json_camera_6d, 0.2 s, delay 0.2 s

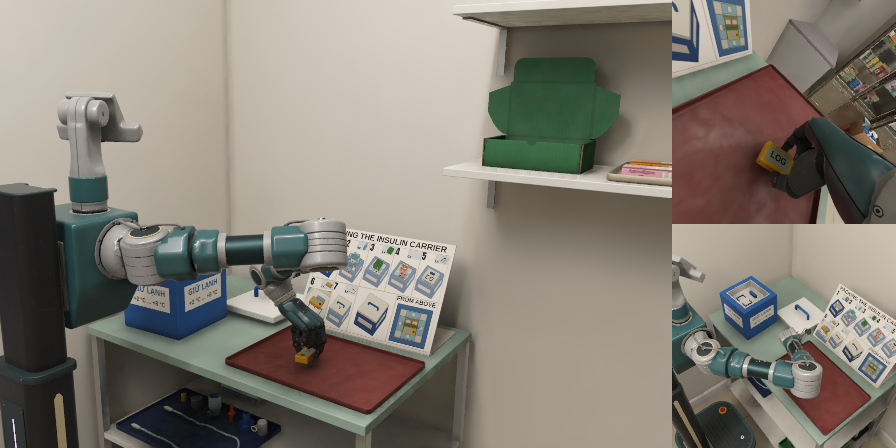R -68 313 1487, -2 98 22, 90 11 -42, 18, tips 15 23 124, 15 68 125, 6 43 68, -10 40 60, -21 40 55. Base. Camera 677, 2 -98 -22
{"arm": {"position": [-0.068, 0.313, 1.487], "rotation": [0.431, -0.188, 0.882, 0.902, 0.111, -0.417], "gripper": 0.018, "thumb": [0.015, 0.023, 0.124], "index": [0.015, 0.068, 0.125], "middle": [0.006, 0.043, 0.068], "ring": [-0.010, 0.040, 0.060], "little": [-0.021, 0.040, 0.055]}, "base": [0.000, 0.000, 0.000]}

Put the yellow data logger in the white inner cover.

{"arm": {"position": [-0.127, 0.250, 1.512], "rotation": [0.228, -0.204, 0.952, 0.974, 0.068, -0.218], "gripper": 0.003, "thumb": [0.016, 0.034, 0.122], "index": [0.016, 0.058, 0.122], "middle": [0.006, 0.043, 0.064], "ring": [-0.010, 0.041, 0.057], "little": [-0.021, 0.041, 0.053]}, "base": [0.000, 0.000, 0.000]}
